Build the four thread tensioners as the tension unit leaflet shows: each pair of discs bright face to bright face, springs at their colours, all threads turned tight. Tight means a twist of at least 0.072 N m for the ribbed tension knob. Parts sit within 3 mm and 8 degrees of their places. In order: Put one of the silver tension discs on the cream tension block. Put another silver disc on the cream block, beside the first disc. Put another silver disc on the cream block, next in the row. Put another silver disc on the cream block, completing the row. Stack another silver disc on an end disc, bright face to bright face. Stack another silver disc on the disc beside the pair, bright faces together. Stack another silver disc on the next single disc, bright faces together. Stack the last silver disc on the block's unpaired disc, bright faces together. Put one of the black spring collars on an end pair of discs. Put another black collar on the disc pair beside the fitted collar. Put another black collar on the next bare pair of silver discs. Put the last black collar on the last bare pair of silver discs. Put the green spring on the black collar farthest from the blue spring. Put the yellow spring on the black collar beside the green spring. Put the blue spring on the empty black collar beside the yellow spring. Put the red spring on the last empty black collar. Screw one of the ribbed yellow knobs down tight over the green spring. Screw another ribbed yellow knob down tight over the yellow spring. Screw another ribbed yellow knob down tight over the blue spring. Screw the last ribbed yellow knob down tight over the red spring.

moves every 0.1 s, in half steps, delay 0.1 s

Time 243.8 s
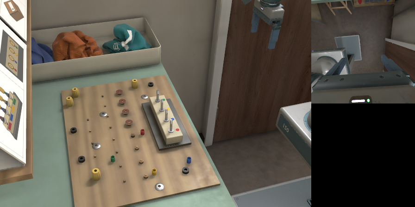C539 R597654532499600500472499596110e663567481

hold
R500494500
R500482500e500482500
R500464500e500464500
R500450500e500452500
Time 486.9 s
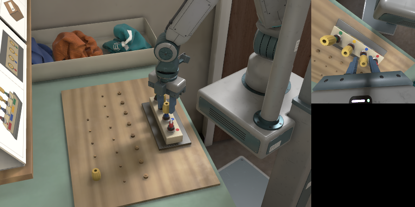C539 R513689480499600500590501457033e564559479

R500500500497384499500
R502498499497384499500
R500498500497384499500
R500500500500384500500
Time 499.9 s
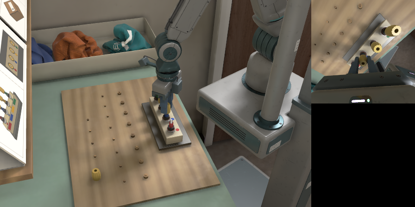C539 R513689480499600499565501576024e561557489

R501502502502614499500
R501502502502614499500
R501502502502614499500
R501502502502612499500
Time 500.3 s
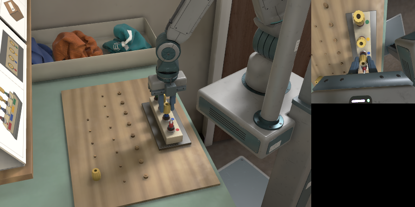C539 R513689480499600499600501507024e563558483

R501502502502612499500e508512458
R501502502502612499500
R499502503502600499500
R499502503502582499500
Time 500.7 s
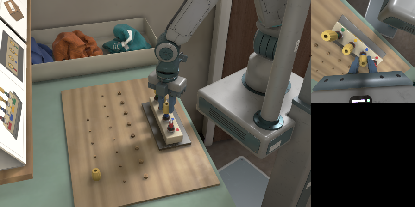C539 R513689480499600500578500437024e565560476

R499502503500556500500
R499502503500532500500
hold
hold
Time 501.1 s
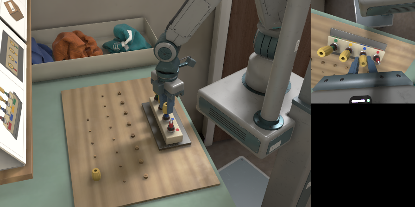C539 R513689480500600499558500419024e565561473

R498502501
hold
hold
R498502501502500499510
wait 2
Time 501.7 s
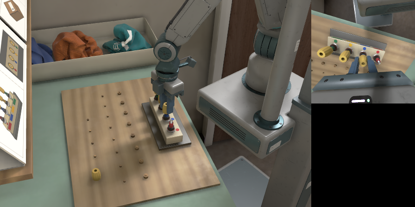C539 R513689480500600500558500418034e565561473

hold
hold
hold
R501480502500486500500
R500460500498474501503
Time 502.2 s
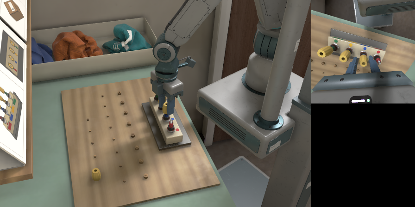C539 R513689480500600500558500419034e566560473

R500438500498464501500
R498430497500462500500
R487428487500460500500
R477436477500460500500
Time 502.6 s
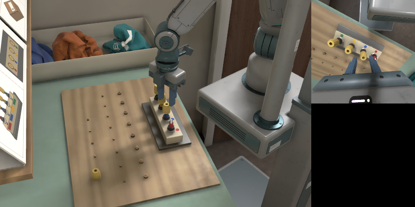C539 R513677480500600500576500435037e574554481

R464464464500460500500
R452492453500460500500
R446516447500460500500
R446526447500460500500e452534453
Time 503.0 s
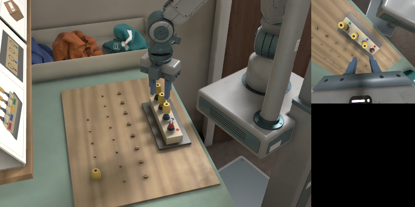C539 R506670474500600500590500456037e573555480

R450530449500460500500
R451530448500460500500
R449530448498460501500
R449530448498460501500
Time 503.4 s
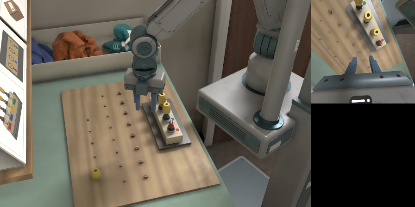C539 R495677462500600501599500487037e561564470

R447532449498462501500
R448532450498462501500
R448530450498460501500
R450528449500460500500
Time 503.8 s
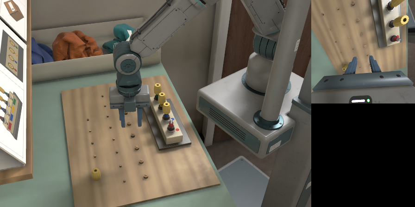C539 R484683451500600500599500514037e551573465

R449530448500460500500
R449530448498460501500
R449530448498460501500
R450530449498462501500
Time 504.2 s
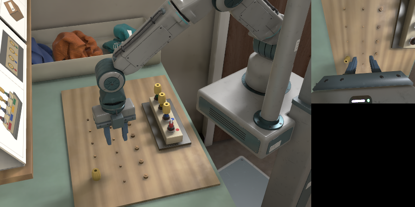C539 R473689440500600500591500542037e542583462

R450532449500460500500
R452534453497460499500
R460530462498460501500
R471526474498462501500e477544491
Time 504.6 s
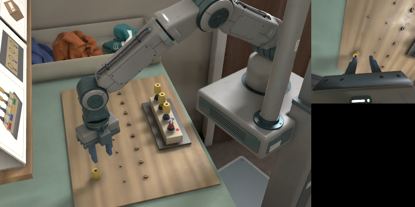C539 R463695430500600500576500565037e533595459

R485520484498468501500
R494514494500478500500
R499506498500488500500
hold
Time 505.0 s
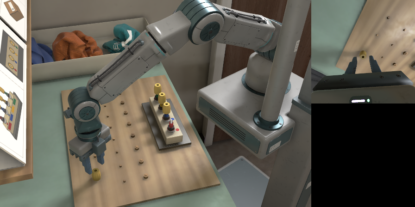C539 R460699428500600500562500578037e531599458

hold
hold
R501516502
R500532500
R500542500500498500500
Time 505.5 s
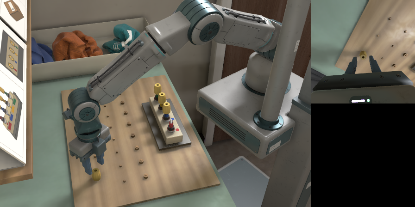C539 R461701428500600500561500579037e530601458

R500538500
R503528501
R503518501
hold
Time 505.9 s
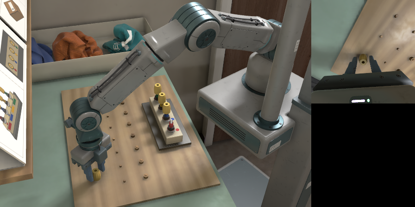C539 R461708427500600500560500580037e529604457

hold
R500498500500500500480
hold
hold
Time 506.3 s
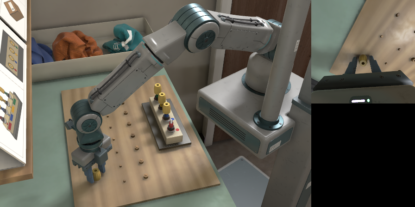C539 R461709427500600500560500580024e529604457

hold
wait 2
R501482502500494500504
R502462503500486500500
R515446512498476501500
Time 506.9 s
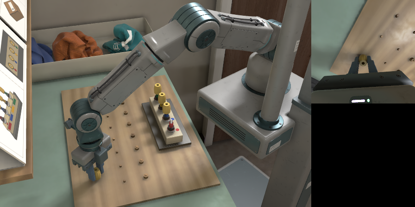C539 R461705428500600500556500583024e530602458

R532446522500466500500
R548454533500462500500
R556464537500462500500
R559472542500462500500
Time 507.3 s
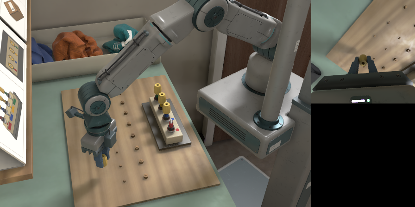C539 R469696433499600500535501594024e535588464

R561476541500460500500
R562478543502460499500
R562480543501462497500
R562478543501462497500
